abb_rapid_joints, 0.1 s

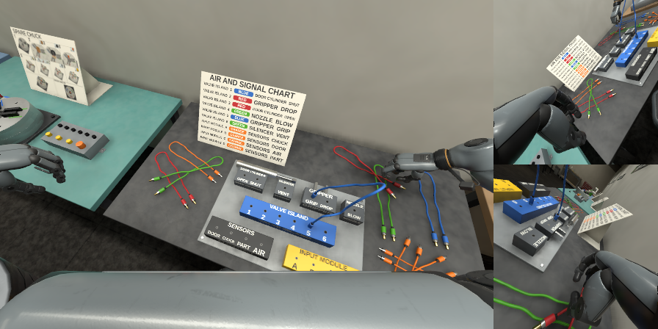R joints 18 77 -51 53 -37 65 67, 457 -525 100, 0 0 -100, 44 90 1, 7, tips 17 30 108, 25 63 109, 6 44 75, -13 40 67. L joints 80 142 -99 127 134 -49 -59, 333 470 306, -1 0 -100, -76 65 1, 25, tips 17 -26 123, 25 -67 125, 6 -67 124, -14 -68 121. Torso joints 774. Base. Head 0 57. Camera 121 0 715, 54 0 -84, 0 -100 0
T_ROB_R: MoveAbsJ [17.6,77.1,-50.7,53.0,-36.5,64.9,66.5], vmax, fine, tool0;
T_ROB_R: g_MoveTo 7.2;
T_ROB_R: Set_thumb [17.3,29.6,107.8];
T_ROB_R: Set_index [25.4,62.8,109.0];
T_ROB_R: Set_middle [5.6,43.9,75.0];
T_ROB_R: Set_ring [-13.1,40.2,66.7];
T_ROB_L: MoveAbsJ [79.9,142.1,-98.8,127.4,134.4,-49.0,-59.0], vmax, fine, tool0;
T_ROB_L: g_MoveTo 24.6;
T_ROB_L: Set_thumb [16.5,-26.1,123.5];
T_ROB_L: Set_index [25.4,-67.2,124.8];
T_ROB_L: Set_middle [5.6,-67.2,124.3];
T_ROB_L: Set_ring [-14.5,-67.9,121.0];
Set_torso [773.6];
Set_base [0.0,0.0,0.0];
Set_head [0.0,57.3];

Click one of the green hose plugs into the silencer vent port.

T_ROB_R: MoveAbsJ [17.2,73.1,-51.5,48.9,-36.2,62.3,65.6], vmax, fine, tool0;
T_ROB_R: Set_thumb [17.3,30.0,107.1];
T_ROB_R: Set_index [25.4,62.8,108.9];
T_ROB_R: Set_middle [5.6,43.9,75.1];
T_ROB_R: Set_ring [-13.3,40.2,66.8];
T_ROB_L: MoveAbsJ [79.9,142.0,-98.9,127.2,134.5,-49.1,-59.2], vmax, fine, tool0;
T_ROB_L: g_MoveTo 24.8;
T_ROB_L: Set_thumb [15.7,-25.7,123.4];
T_ROB_L: Set_index [25.1,-67.2,124.8];
T_ROB_L: Set_ring [-14.8,-67.1,121.0];
Set_base [0.1,0.0,0.0];
